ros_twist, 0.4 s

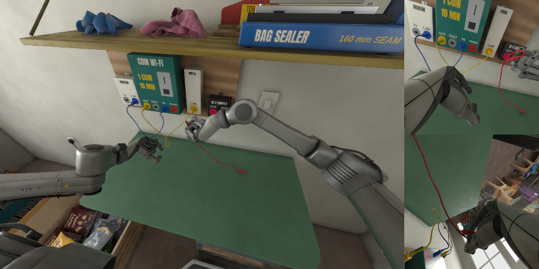R 562 176 313, 48 87 -15, -71 28 -64, 0, tips 18 38 122, 19 61 124, 7 49 67, -11 47 60. L 476 272 211, 24 -70 -67, -94 -33 0, 14, tips 16 -29 122, 18 -72 123, 7 -47 80, -11 -43 71. Base. Head 13 42. Camera 136 21 671, 72 17 -67, 23 -97 0

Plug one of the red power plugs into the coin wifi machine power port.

right_twist: {linear: {x: 0.055, y: 0.129, z: 0.007}, angular: {x: -0.34, y: -0.89, z: 0.04}}
right_gripper: {position: 0.000}
right_thumb: {thumb_x: 0.000, thumb_y: 0.011, thumb_z: -0.005}
right_index: {index_x: 0.000, index_y: -0.008, index_z: -0.005}
right_middle: {middle_x: 0.000, middle_y: 0.000, middle_z: 0.000}
right_ring: {ring_x: 0.000, ring_y: 0.000, ring_z: 0.000}
left_twist: {linear: {x: 0.000, y: 0.000, z: 0.000}, angular: {x: 0.00, y: 0.00, z: 0.00}}
left_gripper: {position: 0.015}
left_thumb: {thumb_x: 0.000, thumb_y: 0.000, thumb_z: 0.000}
left_index: {index_x: 0.000, index_y: 0.000, index_z: 0.000}
left_middle: {middle_x: 0.000, middle_y: 0.000, middle_z: 0.000}
left_ring: {ring_x: 0.000, ring_y: 0.000, ring_z: 0.000}
cmd_vel: {linear: {x: 0.000, y: 0.000}, angular: {z: 0.000}}
head: {pan: 0.00, tilt: 0.00}
